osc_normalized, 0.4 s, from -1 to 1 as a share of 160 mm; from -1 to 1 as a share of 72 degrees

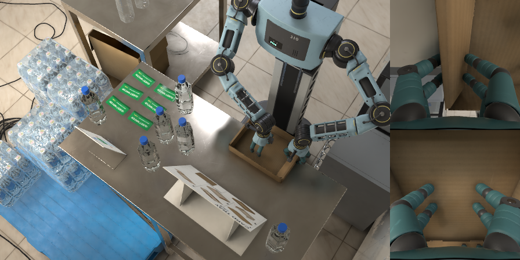R 401 96 17, 0 0 -100, -100 1 0, 64, tips 19 -40 131, 19 40 131, -19 39 131, -19 -40 131. L 364 255 31, -1 0 -100, -2 -100 0, 28, tips 19 22 130, 19 -22 130, -19 -22 130, -19 21 130. Base. Camera 1236 439 1840, -35 -31 -88, -59 81 -5

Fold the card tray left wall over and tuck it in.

[0.000, 0.000, 0.000, 0.000, 0.000, 0.000, -0.16, 0.000, 0.000, 0.000, 0.000, 0.000, 0.000, 0.000, 0.006, -0.004, 0.000, 0.000, 0.000, 0.000, 0.030, -0.017, 0.000, 0.000, 0.000, 1.00, 0.000, -0.139, -0.069, 0.000, 0.198, -0.125, 0.000, 0.205, -0.131, 0.000, -0.206, -0.141, 0.000, 0.000, 0.000]
